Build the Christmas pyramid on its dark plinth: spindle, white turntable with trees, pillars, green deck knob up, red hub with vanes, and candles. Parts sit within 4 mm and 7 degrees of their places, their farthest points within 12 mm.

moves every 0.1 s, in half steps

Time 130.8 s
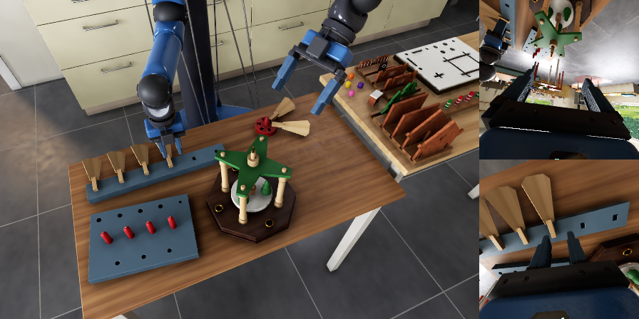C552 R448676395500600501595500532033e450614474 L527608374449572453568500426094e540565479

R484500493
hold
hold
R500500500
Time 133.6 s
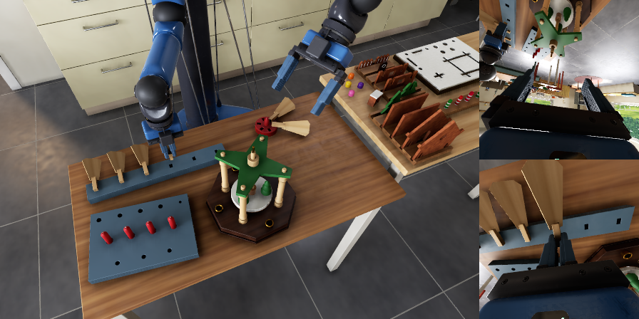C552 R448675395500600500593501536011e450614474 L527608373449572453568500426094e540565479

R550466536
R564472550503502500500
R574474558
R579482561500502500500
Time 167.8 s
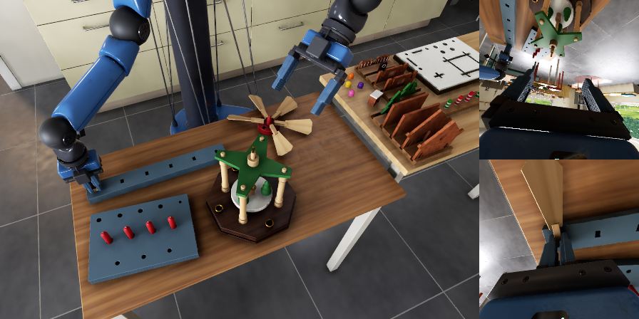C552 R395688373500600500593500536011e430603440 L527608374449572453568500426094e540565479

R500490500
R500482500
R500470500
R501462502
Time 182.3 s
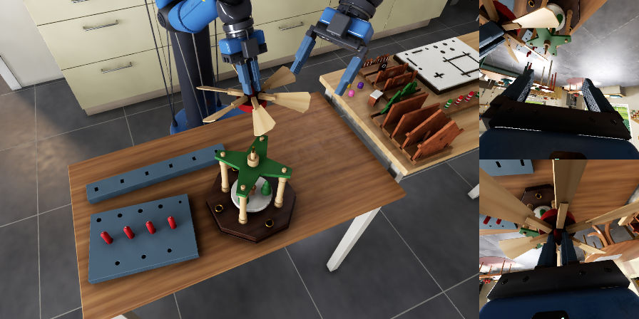C552 R507623397522590462587500549015e454614473 L537600377455575451574500433094e543569482

R498472399503484503500
R504476400503484503500
R513480402503482503500
R522486405504482505500
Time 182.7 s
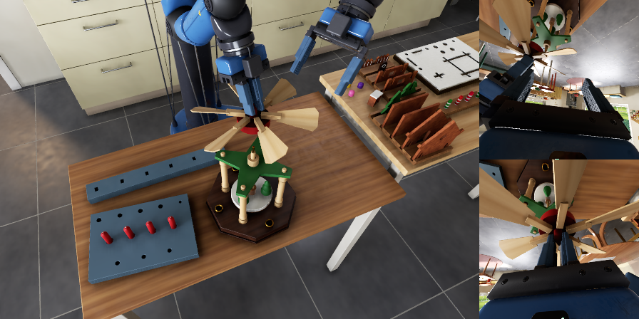C552 R507618375525591468579500561015e463610453 L537600377455575451574500433094e543569482

R532496417507484505500
R542506432507488505500
R540510458504492505500
R533510480503494503500
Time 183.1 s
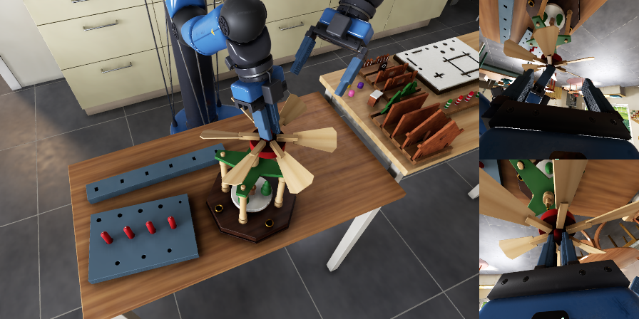C552 R515619359524594475573500568015e470602437 L537600377455575451574500433094e543569482

R519506494
R506500500
hold
hold
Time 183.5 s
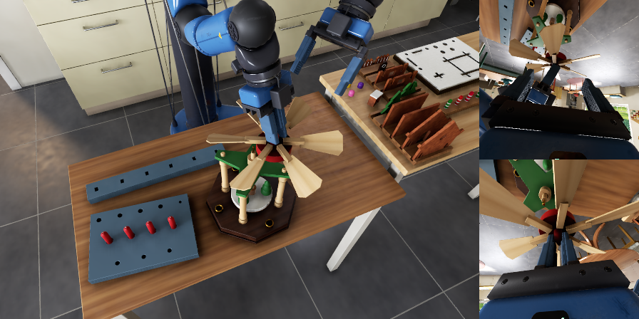C552 R518620358524594476572500569015e471601436 L537600377455575451574500433094e543569482

R487502506
R472502513
R462502517
R459504520
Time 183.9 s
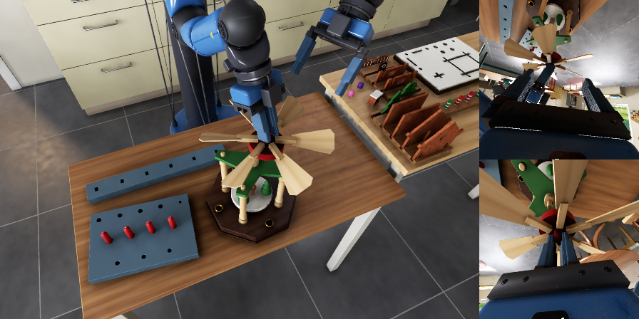C552 R512620360524594476572500569015e469603439 L537600377455575451574500433094e543569482

R466508516
R478510511
R490508506
L500500500
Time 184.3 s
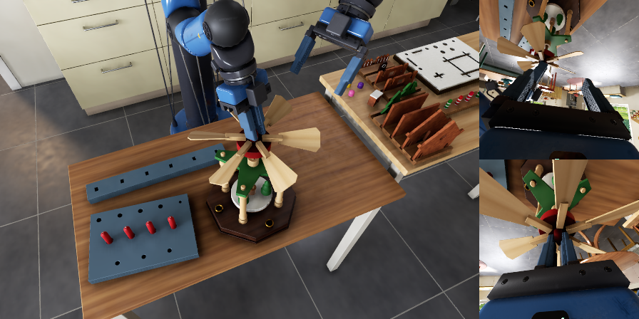C552 R507623363524594476572499569015e466605442 L537600377455575451574500433094e543569482

R500498500
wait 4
R498498501
hold
hold
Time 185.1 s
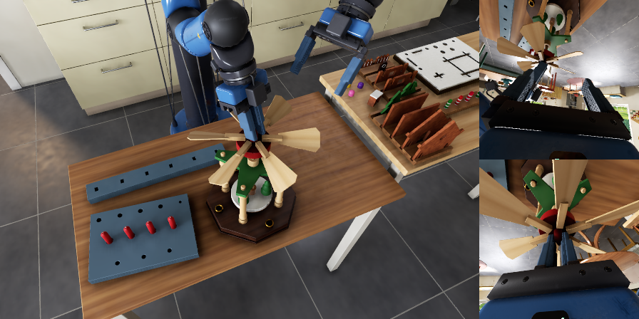C552 R507622363524594476572500569015e465605442 L537600377455575451574500433094e543569482

R501504502
R501512502
R500518500
R498522501
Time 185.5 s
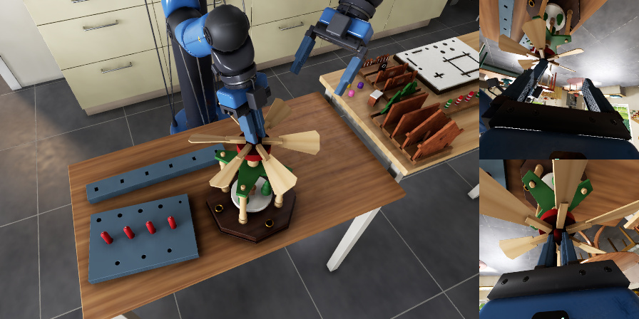C552 R507625363524594476572500569015e465606443 L537600377455575451574500433094e543569482

R498526501
R498530501
R500530500
R498530501
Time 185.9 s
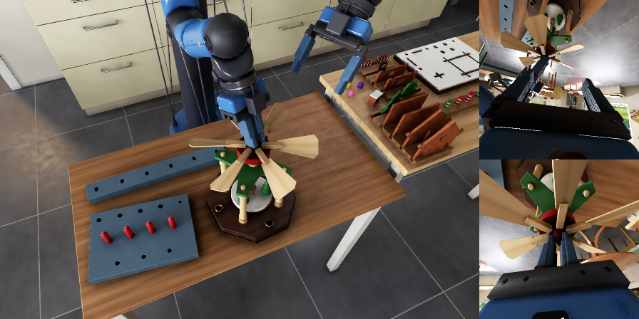C552 R507628363524594475572500569015e464606444 L536599378455575451574500433094e543569482

R498532501501500502500
hold
hold
hold
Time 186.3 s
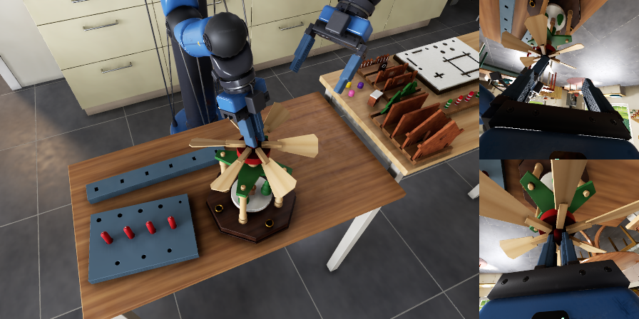C552 R507628363525593473572501569015e464607445 L536599378455575450574500433094e543569482

R499522498
R498512501504502502500
R500504500501502502500
R500498500500500500513
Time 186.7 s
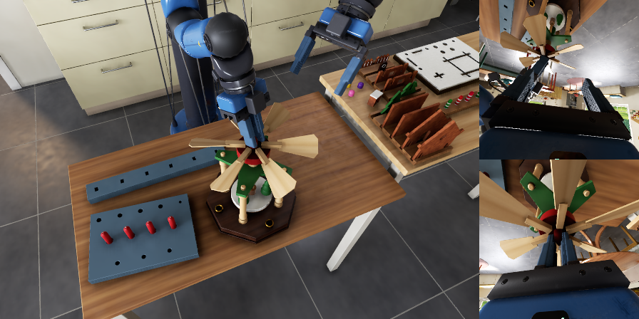C552 R507628363524593474573500569015e464607445 L537600377455575451574500433094e543570482

hold
hold
hold
R500494503
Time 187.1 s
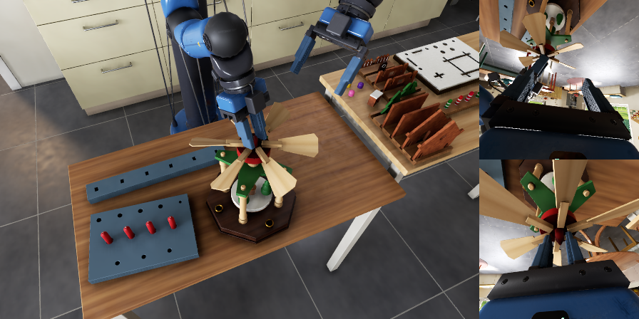C552 R507628363524593474573500569028e464607445 L537600377455575451574500433094e543569482

R495478507
R491462511499502498510
R489460512496504495500
R489466518491506492500
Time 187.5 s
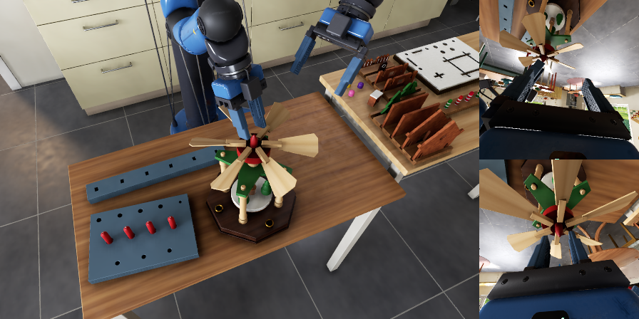C552 R505621365526592471574500567038e464607445 L537600377455575451574500433094e543569482

R491476526480510483500
R493486532471514475500
R493492532473514478500
R495494528481510484500
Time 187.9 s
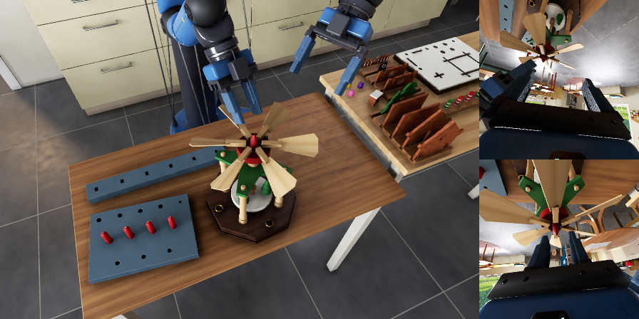C552 R503617372536580452580500560038e457612461 L536600377455575451574500433094e543569482

R497498515491504492500
hold
hold
R500502497500500500500
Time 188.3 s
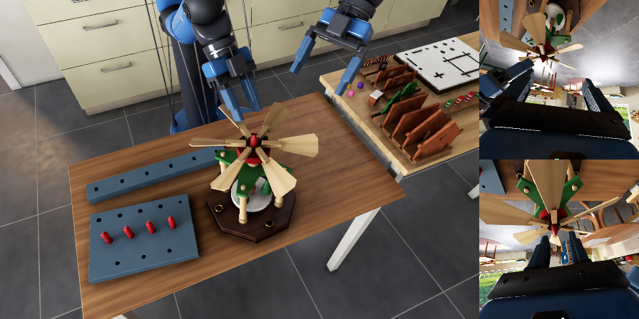C552 R503618373537578450581500559038e455613466 L537600377455575451574500433094e543569482

R500500500
B499499500
B500494500
B502485500
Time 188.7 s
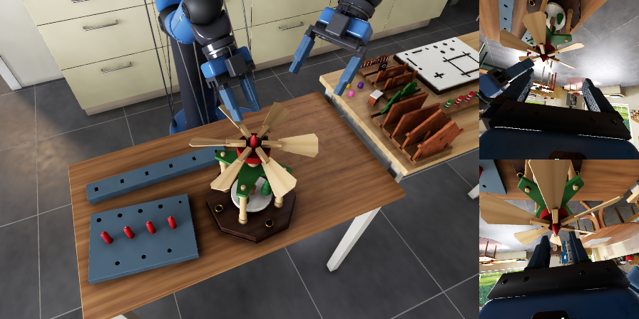C552 R502617372537578449581500559038e455613465 L536599377455574450574500433094e542569482

B504475500
B505465500
B505456500
B506450500
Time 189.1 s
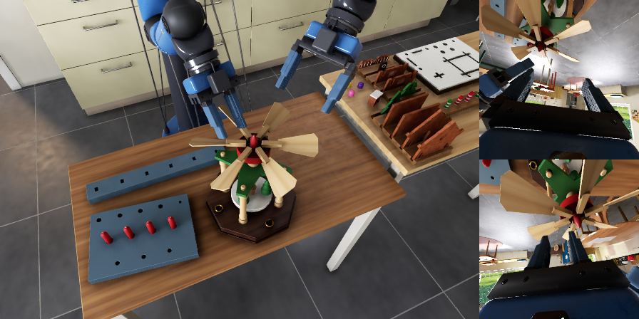C552 R493618358537578450581500559038e446613453 L526600362455575451574500433094e534569470

B507447500
B507446500
B507447500
B507450500
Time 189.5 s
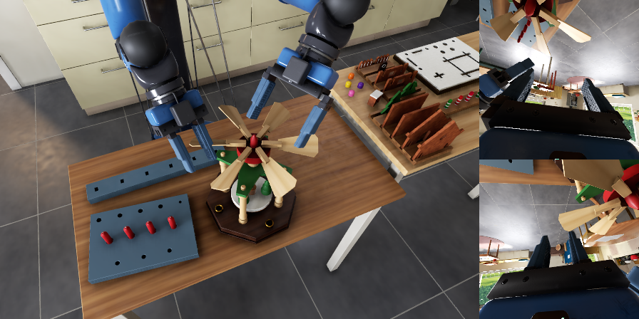C552 R478618338537578450581500559038e432613433 L512600342455575451574500433094e520569450

B506454500
B505460500
B504469500
B503479500
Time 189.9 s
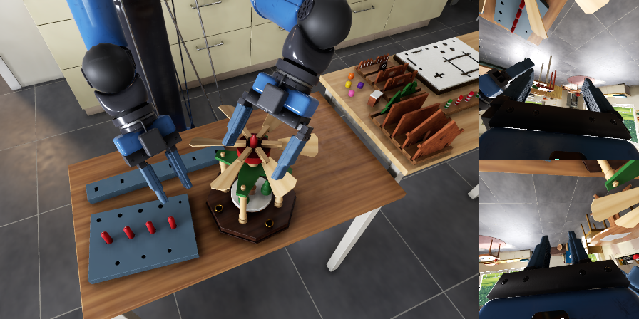C552 R468618324537578450581499559038e422613418 L502600328456575451574500433094e509569435

B501489500
hold
hold
hold
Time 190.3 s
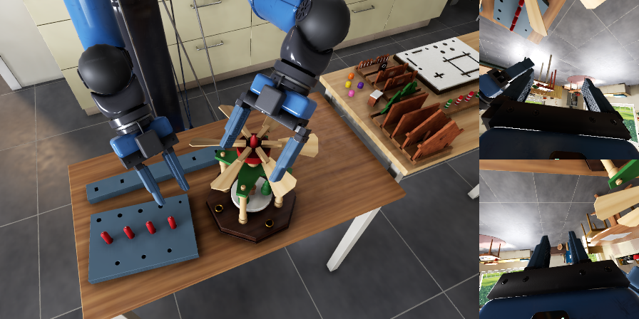C552 R468617324537578450581500559038e420613416 L502600328455575451574500433094e508569433

hold
hold
hold
hold
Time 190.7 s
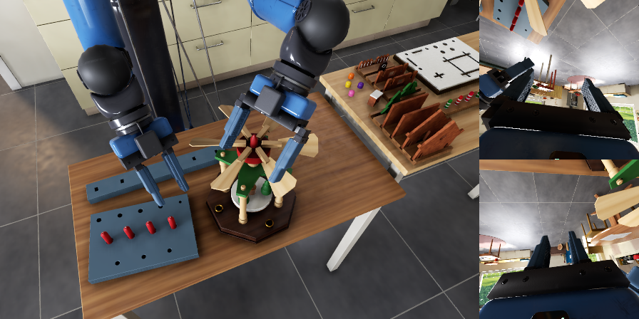C552 R468618323537578450581500559038e420613416 L501600327455575451574500433094e508569433

hold
hold
R503514492493508495500
R503532479488516492500
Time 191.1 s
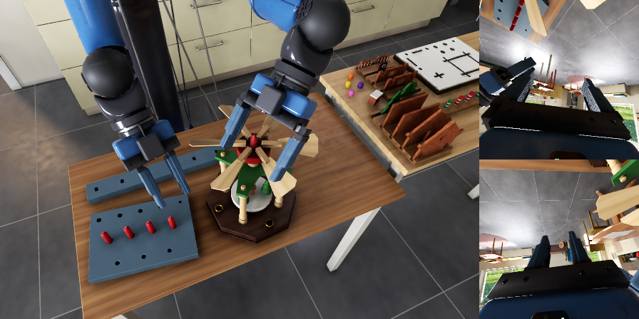C552 R469620322536576446583500556038e420614417 L502600328455575451574500433094e508569433

R499554474482524489500
R493574480480530488500
R485586497481530490500
R475592514484526493500
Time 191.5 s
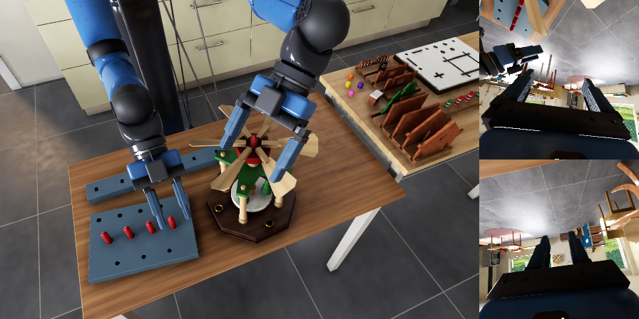C552 R466637319529565429593500537038e415615429 L501600327455575451574500433094e508569433

R468592530489522496500
R463588543494518500500
R462582551497518500500
R464576557496522498500
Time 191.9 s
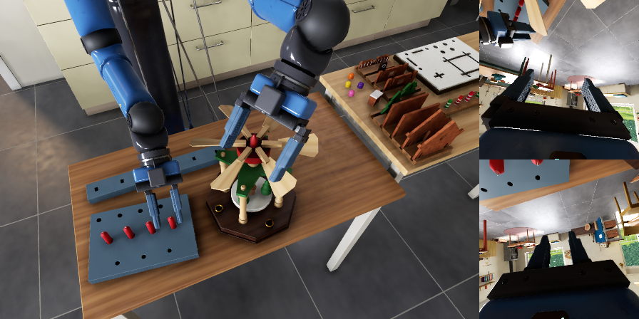C552 R458656329518561423597500523038e408613441 L502600328455575451574500433094e508569433

R474560559492526499500
R481542558489530499500
R487528559486534499500
R493514559482540500500
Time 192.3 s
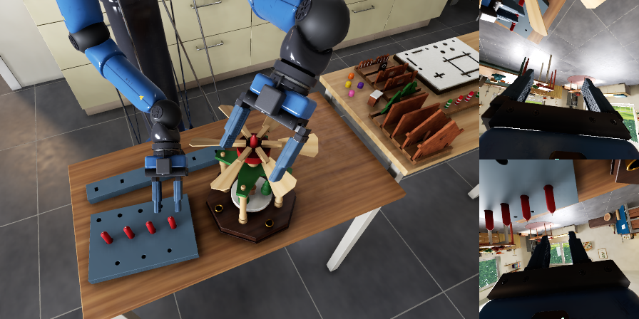C552 R455665342499554416600501499038e400612445 L502600328455575451574500433094e508569433

R499498554477542501500
R504488541480534501500
R505488527487522500500
R502494511494510500500
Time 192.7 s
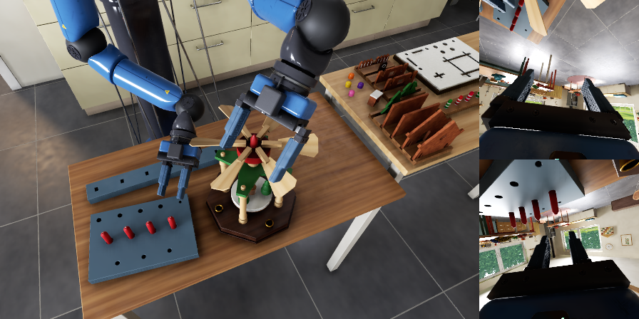C552 R456663350480542412598500478038e399613438 L502600327455575451574500433094e508569433

R500496503
R498498501500502500500
hold
hold
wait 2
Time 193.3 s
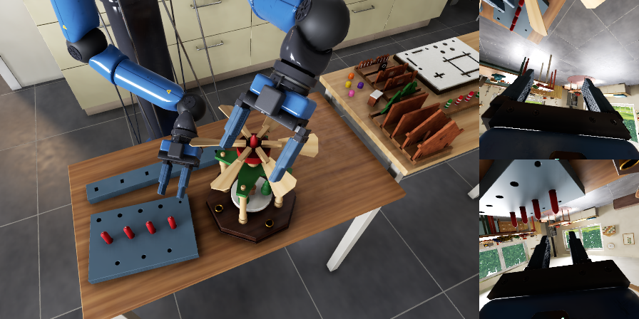C552 R455663350479542412597500477038e400613437 L502600328455575451574500433094e508569433

R500500497
hold
hold
R499520496 L513498518500494500500
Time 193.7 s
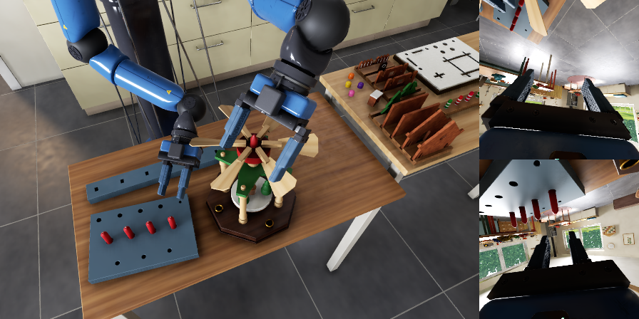C552 R455663350479542412597500477038e400613437 L502600328455575451574500433094e508569433

R498542489 L528496536500488500500
R495552485 L545494556500480500500
R497556484 L557490570498476501500
R494554481 L563490580498474501500
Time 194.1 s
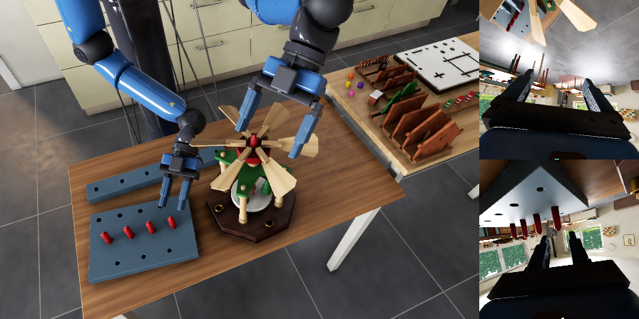C552 R455674347479542412597500477038e405614435 L511598339463574445583500444094e509582443

R493546474 L564490584500472500500
R492534470 L567492585500470500500
R492520472500500500462 L567490585498470501500
R496508483 L567490585498470501500
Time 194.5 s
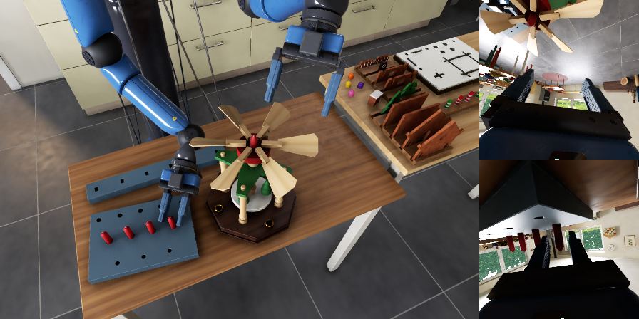C552 R453682340479542412597500477038e411614432 L526596358476573437593499464094e511595457

L567490585500470500500
R500490500 L567490585500472500500
R500480503 L569492586500472500500
R498470501 L569492586501470502500
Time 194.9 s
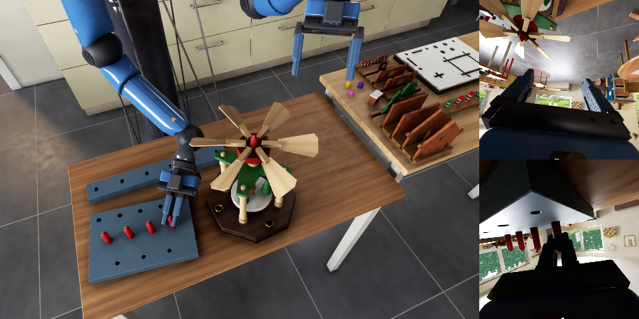C552 R453680340479542412597500477014e410614433 L540594377490573432599500485094e513601469

R499462498500498500500 L570490585500470500500
R499450490500496500500 L570490585500470500500
R498442476497490500500 L569490586500470500500
R497438450493478501500 L570490588500470500500
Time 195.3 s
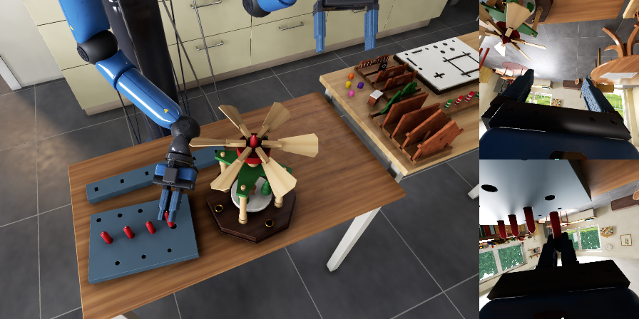C552 R453670337483542411598500481014e406614437 L556592396506573432600500509094e514605479

R498436430491468502500 L569490586500472500500
R507432425490460501500 L565492582500472500500
R515432432490456501500 L561492577499474498500
R516444452492464499500 L548494559500480500500
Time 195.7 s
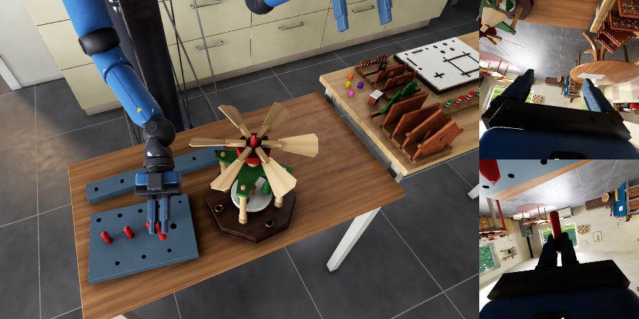C552 R454655322509536407600500510014e407613441 L570590415520572433596500529094e516607487

R515460471493476498500 L527496535500488500500
R514472480494480500500 L517496520502492499500
R514476483496482498500 L516498518502494499500
R514478485497482500500 L516496518500494500500
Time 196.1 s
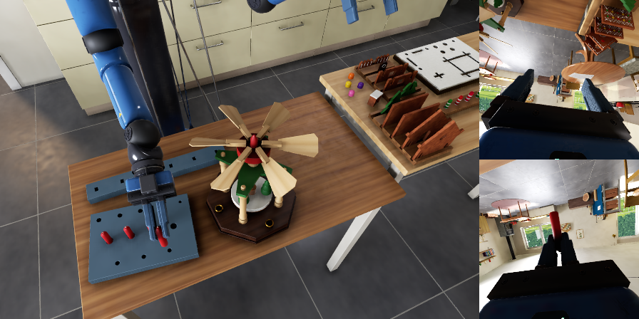C552 R457648316525532408597500526014e409614441 L575589421525572436593500536094e517607489

R514476485497482500500 L514498520500494500500
R514474485496484498500 L514498520500494500500
R515474487496482498500 L513498518500494500500
R519474489497480500500 L512498514500494500500
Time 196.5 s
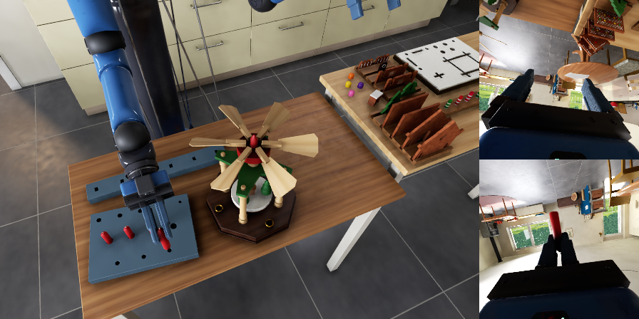C552 R460643313537529412592500538014e411614439 L578589425528572437591500540094e518607490

R524472488496478498500 L509498511500496500500
R525470489496476498500 L508498509500496500500
R526470491496476498500 L506498510500496500500
R525470492496476498500 L508498512500496500500
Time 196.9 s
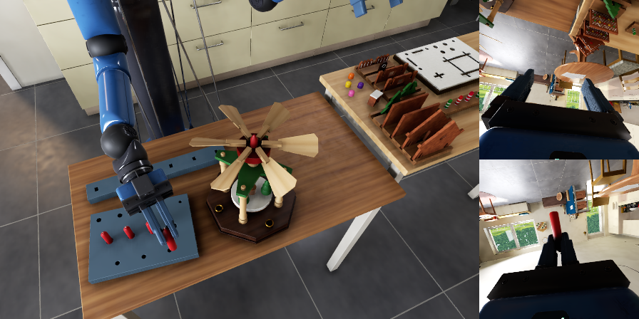C552 R465636311552526418584500554014e413614435 L580588427530572438590500543094e518607491

R538458492495466497500 L505498509
R560438490493450492500
R574426492492438491500 L501500502
R576424493493432492500 L502500499
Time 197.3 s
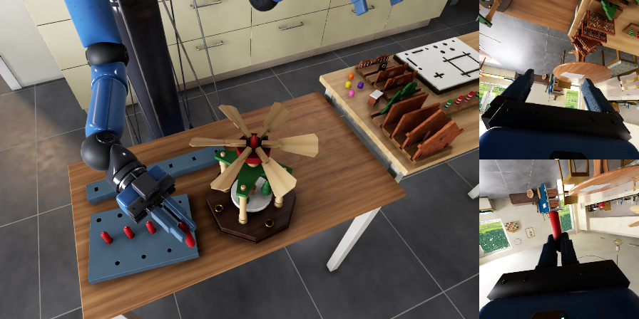C552 R477624309578519440561500579014e416614422 L581588429531572438590500544094e519607491

R570430495496432493500
R562436499498432491500
R555444503499432493500
R545452503499434496500
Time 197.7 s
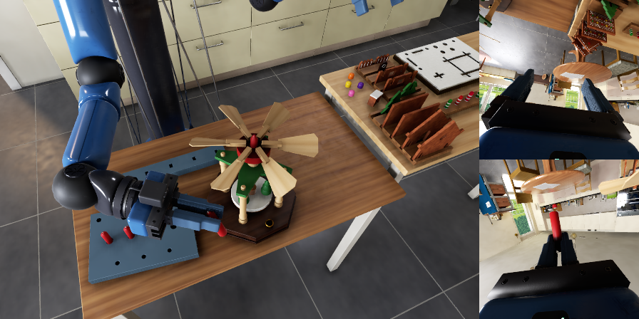C552 R491610308598513486514500599014e421608395 L581588429531572438590500544094e519607491

R534464505500442497500
R522476505500454500500
R511486504501470502500
hold
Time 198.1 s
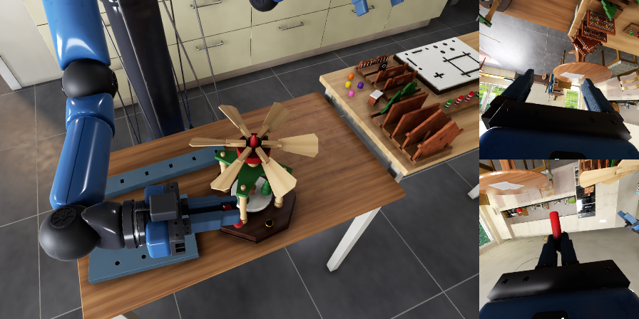C552 R497604309597512521478500598014e425596375 L581588428531572438590500544094e519607491

R500498503500498500500
hold
hold
R500504500 L500502500
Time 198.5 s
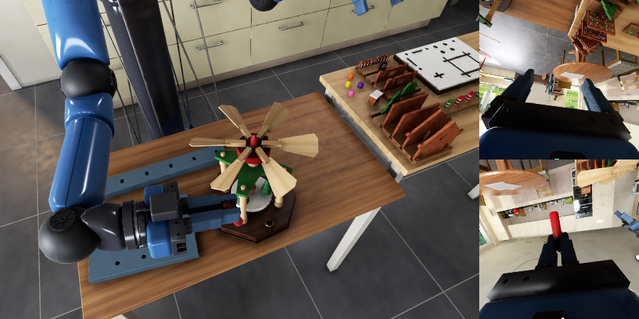C552 R497604309597512522477500597014e425596375 L581588429531572438590500544094e519607491

R500512500e500510500 L500510500e498510501
R500520500e500522500 L500520500e500522500
R500530500e500532500 L500530500e500534500
R500538500e502538499 L500538500e498540501
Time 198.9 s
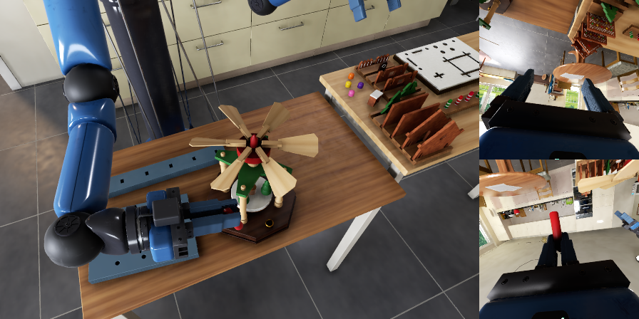C552 R497608309597512522478500597014e425600375 L581593429531572438590500544094e518611491

R500546500e502540499 L500546500e493544504
R500548500e502538499 L500548500e491544505
R500542500e500538500 L500544500e494540502
R500536500e500538500 L498536501e500538500
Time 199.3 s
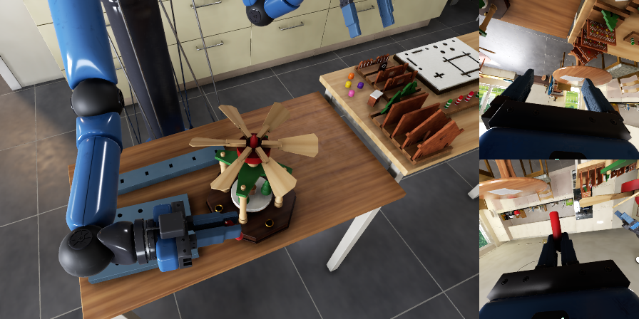C552 R497619309597512522478500597014e425608375 L581603428531572438590500544094e517621492

R500536500e500538500 L498536501e500540500
R500538500e500540500 L500538500e498540501
R500538500e500540500 L500538500e500540500
R500538500e500540500 L500538500e500540500
